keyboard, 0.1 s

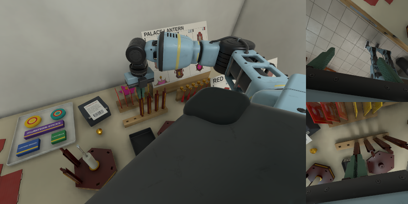R -55 436 460, 0 100 -1, 90 0 44, 5. L -434 247 -215, -1 100 0, 71 0 71, 110. Base. Head -45 46. Camera 1394, 0 72 69, 100 0 0

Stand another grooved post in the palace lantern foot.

R> a1 r12 s1 x5
